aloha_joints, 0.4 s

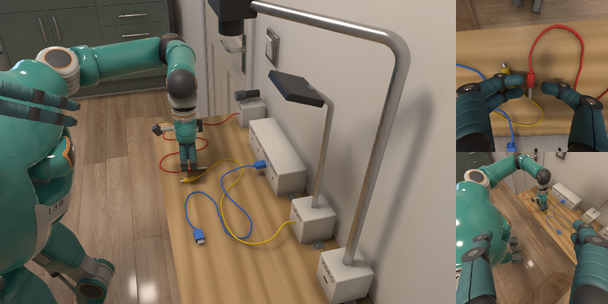R joints 54 107 29 118 -26 79 -103, 271 -177 395, 17 75 -64, 98 -21 1, 126, tips 0 -75 146, 12 74 147, -12 74 147. L joints 89 65 -56 122 90 -97 1, 417 164 27, 0 0 -100, -24 97 0, 25, tips 0 22 129, 12 -20 130, -12 -20 130. Torso joints 420. Base. Camera 629 -630 680, -11 79 -60, 99 13 -1
[1.553, 1.132, -0.977, 2.133, 1.576, -1.686, 0.013, 0.20, 0.000, 0.022, 0.129, 0.012, -0.020, 0.130, -0.012, -0.020, 0.130, 0.941, 1.866, 0.501, 2.054, -0.455, 1.374, -1.792, 1.00, 0.000, -0.075, 0.146, 0.012, 0.074, 0.147, -0.012, 0.074, 0.147, 0.420, 0.000, 0.000, 0.000]

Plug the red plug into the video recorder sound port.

[1.502, 1.133, -1.002, 2.143, 1.515, -1.649, 0.007, 0.17, 0.000, 0.020, 0.129, 0.012, -0.019, 0.130, -0.012, -0.019, 0.130, 0.941, 1.866, 0.500, 2.054, -0.454, 1.374, -1.793, 1.00, 0.000, -0.075, 0.146, 0.012, 0.074, 0.147, -0.012, 0.074, 0.147, 0.420, 0.000, 0.000, 0.000]
